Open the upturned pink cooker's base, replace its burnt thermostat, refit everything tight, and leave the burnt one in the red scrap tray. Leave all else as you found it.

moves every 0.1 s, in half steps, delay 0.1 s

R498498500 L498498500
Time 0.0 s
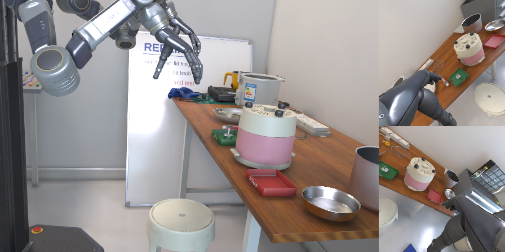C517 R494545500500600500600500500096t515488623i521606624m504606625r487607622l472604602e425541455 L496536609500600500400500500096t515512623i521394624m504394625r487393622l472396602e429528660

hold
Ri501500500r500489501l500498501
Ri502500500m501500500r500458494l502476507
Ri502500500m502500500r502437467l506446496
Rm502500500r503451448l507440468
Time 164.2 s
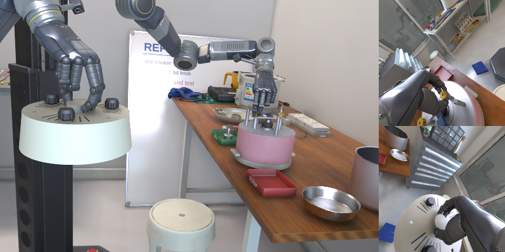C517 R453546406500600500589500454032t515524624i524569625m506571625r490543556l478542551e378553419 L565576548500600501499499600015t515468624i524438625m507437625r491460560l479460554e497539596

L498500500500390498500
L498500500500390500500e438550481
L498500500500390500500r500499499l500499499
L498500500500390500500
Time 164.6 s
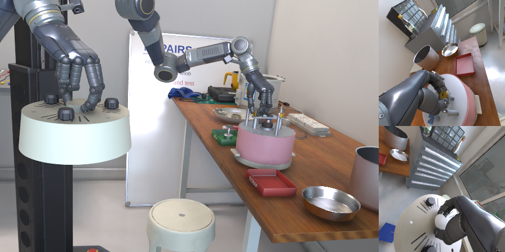C517 R453546406500600500589500454032t515524624i524569625m506571625r490543556l478542551e379553419 L565576548500600500426500567015t515468624i524438625m506437625r490459557l479459552e480552594

L498500502500388500500
L498498502500388500500r500499499l500499499e523518450
L498498502502388500500
Rt501526492 L498500502502392500500
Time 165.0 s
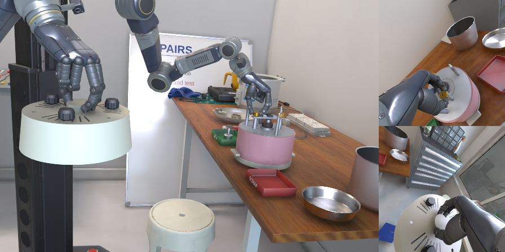C517 R453546406500600500589500454032t515524624i524569625m506571625r490543556l478542551e379553419 L565576548500600499400500490015t514468624i524438625m506437625r490458557l478458551e479559583

L498498502502410500500e561488462
L498498502500434500500
L499498504500462500500t501490498i499505499m500506498
Lt501493498i499503499m500505498
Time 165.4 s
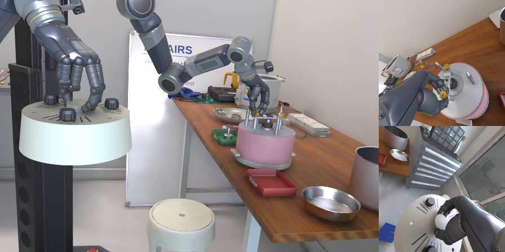C517 R453546406500600500589500455032t514524624i524569625m506571625r490543556l478542551e379553419 L565576548500600500424500435015t515468624i524438625m506437625r490458556l478458551e490557575

Lt501491498i499504499
Lt501490497
Lt501491498i499504499
L498498502500504500500t500497499i500501499m500501499
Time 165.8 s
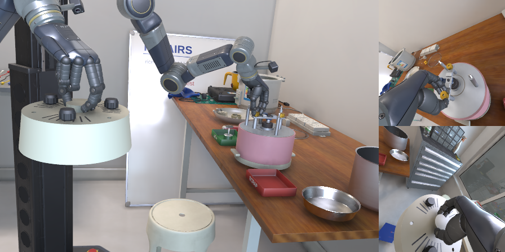C517 R453546406500600500589500454032t514524624i524569625m506571625r490543556l478542551e378553419 L565576548500600500432500426016t515468624i524438625m506437625r490458556l478458551e492557574

L499498504500512500500t500501500i500499500m500499500
L499496504500526500500t500502500i500498500m500498500
L498494502500544500500e476504526
L498492502500572500500
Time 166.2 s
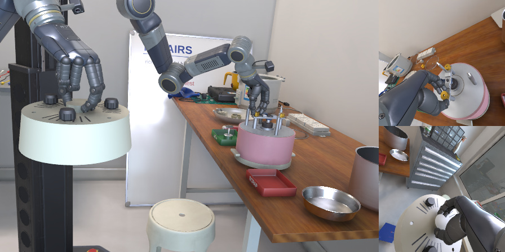C517 R453546406500600500589500454032t514524624i524569625m506571625r490543556l478542551e378553419 L565575548500600500423500437020t515471624i524436625m506436625r490458556l478458551e490558575

L498490502500598500500
L498492500498608500500m500501500e453496550
L498496500498610500500t500501500r500501501l500501501e470482555
L498498500500610500500i500499500m500500501r500503503l501502504
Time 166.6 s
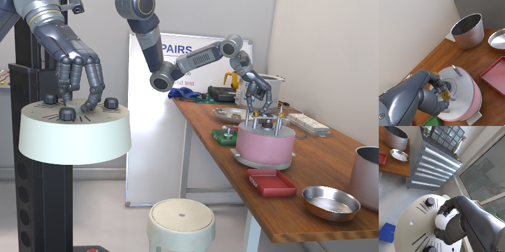C517 R453546406500600500589500454032t514524624i524569625m506571625r490543556l478542551e379553419 L565574548499600501400499503020t515471624i524436625m506436625r490458556l478458551e480558584

L500500502498610500500r500502506l500501503
L500500502498610500500m500499500l501503503
L500498502498610500500l501502503
Rt503526492i497486496m500486495 L498496500498610500500r500500502
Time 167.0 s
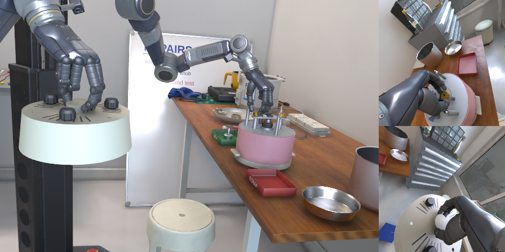C517 R453546406500600500589500454032t514524624i524569625m506571625r490543556l478542551e379553419 L565574548500600501427499569021t515471624i524435625m506435625r490460561l478460555e482550595

L498496500498612500500r500500502l500500502
L500498500498612500500r500500502l500500502e589432488
L500498500498606500500r500500502
L500504500498588500500r500500502
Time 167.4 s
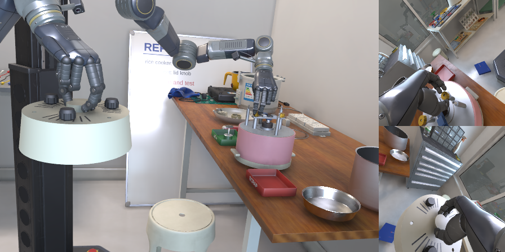C517 R453546406500600500589500454032t514523624i523570625m506571625r490543556l478542551e379553419 L565574548500600501512499599022t515472624i524435625m506435625r490460564l479462558e498537596

L498510500500566500500l500499501
L496508501500536498500
L496502501500512498500
hold
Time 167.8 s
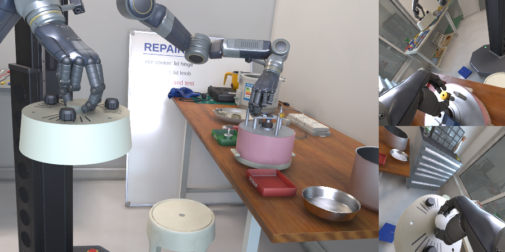C517 R453546406500600500589500455032t514523624i523570625m506571625r490543556l478542551e379553419 L566576548500600500550500586022t515472624i524435625m506435625r490460566l478461559e510530590

hold
Lt500496500i500504500m500503500
L500498500t500495500m500504500
Lt500499500i499500500m501500500
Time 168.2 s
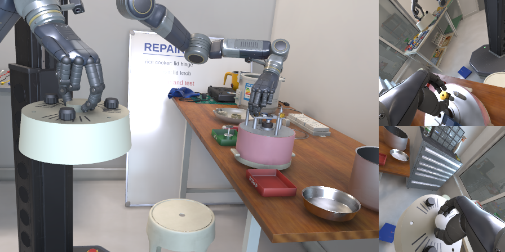C517 R453546406500600500589500454032t514523624i523570625m506571625r490543556l478542551e378553419 L565576548500600500551500586018t515470624i524437625m506436625r490460566l478461559e510530590

Lt500496499i499501500m500502499r500500499
Lt500490497i499504499m500504498r500500497l501500498
Lt501487496i499506498m499506497
L496498501500496500500r500500497l501500497
L496498501500478500500t500488497i499507498m500508498r500500497
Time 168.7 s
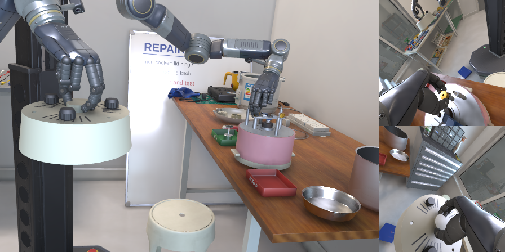C517 R453546406500600500589500454032t514523624i523570625m506571625r490543556l478542551e379553419 L566576548500600500550500586015t516467624i523438625m506437625r490460564l479461558e510530589

L498498502500454500500t501488496m500507498r500500497l500500498e466522526
L496498503500424500500r500500497l500500498
L496500503500400500500r500500497l500500498
L496500503500392500500e411560524
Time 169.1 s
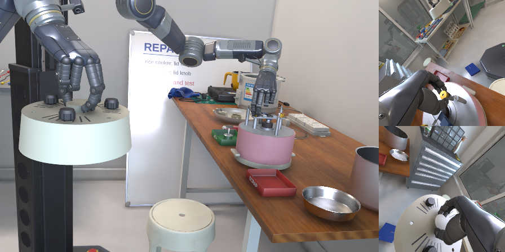C517 R453546406500600500589500454032t514523624i523570625m506571625r490543556l478542551e379553419 L565576548500600500519500598015t515467624i523438625m506437625r490460560l479460555e502535594

L496498501500390498500r500499498l500499498
L498500500502390498500
L498500500500390500500
L498498500500390500500i499506498r499499499l500499499
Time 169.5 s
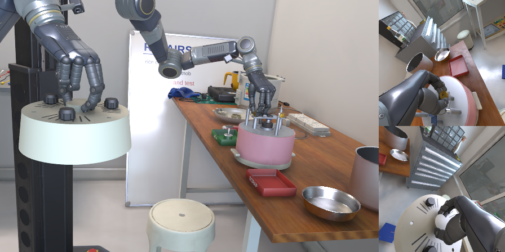C517 R453546406500600500589500454032t514523624i523570625m506571625r490543556l478542551e379553419 L565576548500600501441500581014t515467624i523438625m506437625r491460558l479460552e484548596

L498500500500388500500e477538459
L500498500500388500500
L500498502502390500500r500498499
L498498502502390500500e545508451
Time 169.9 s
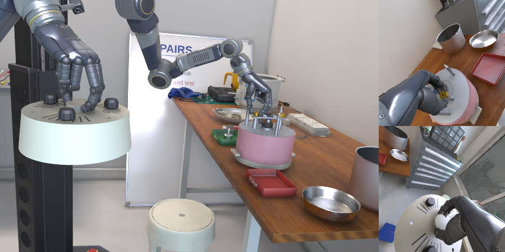C517 R453546406500600500589500454032t514523624i523570625m506571625r490543556l478542551e379553419 L565576548499600500401499511014t514467624i524438625m506437625r490459557l478459552e478557587

L498498502502392500500
L498498502502408498500
L498498502502432498500e550486470
L498498502500462500500
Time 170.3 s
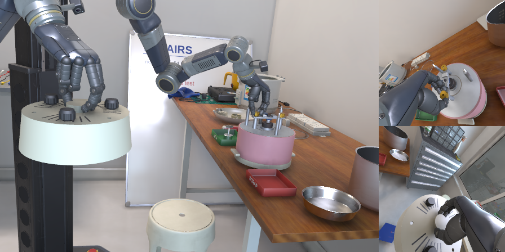C517 R453546406500600500589500454032t514523624i523570625m506571625r490543556l478542551e379553419 L565576548500600500421500439014t515467624i524438625m506437625r490457556l478459551e488558577

hold
hold
L499498504500504500500t501491498i499505499m500505498
L499498504500510500500t500497499i500502499m500502499
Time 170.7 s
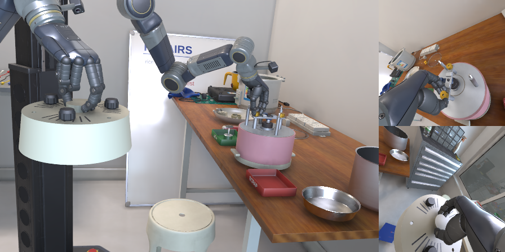C517 R453546406500600500589500454032t514523624i523570625m506571625r490543556l478542551e379553419 L565576548500600500432500427014t515467624i524438625m506438625r490457556l478459551e492556575

L499496504500526500500t500501500i500499500m500499500
L498494502500544500500t500501500i500498500m500498500
L498490502500572500500m500498500
L498488502500598500500i500499500e449502548
